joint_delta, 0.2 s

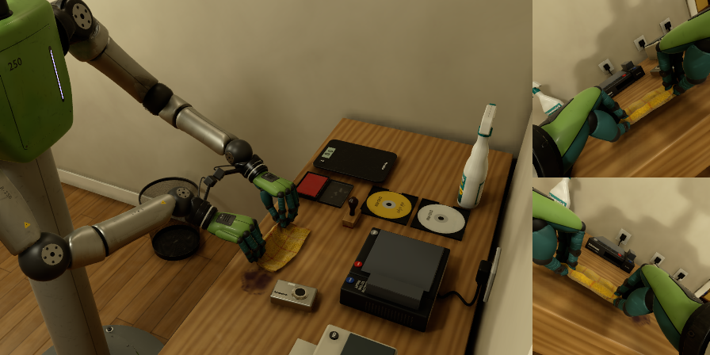R joints 35 10 -73 80 -30 -66 94, 591 41 32, 49 7 -87, 87 -13 48, 0, tips 15 38 125, 21 50 126, 4 48 125, -12 47 121, -28 49 109. L joints 20 32 -37 84 41 -18 4, 622 158 30, 39 -30 -87, -82 32 -47, 0, tips 17 -35 124, 21 -48 125, 4 -43 124, -12 -47 122, -28 -49 109. Camera 913 -885 933, -25 78 -58, 96 30 -2

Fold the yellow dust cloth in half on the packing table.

R485498495504484494508500t502518493i499487495m500497499r500501500l500501500 L478506504511494511501500t500483494i498510496m501501499r500500500l500500500
